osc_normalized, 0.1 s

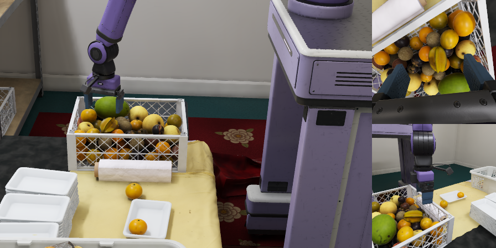R 877 -94 206, 0 1 -100, 96 -28 0, 94. Camera 683 1687 1055, -4 -89 -45, -100 2 5

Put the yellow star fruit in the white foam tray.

[0.008, 0.000, -0.003, 0.000, -0.002, -0.013, -1.00]
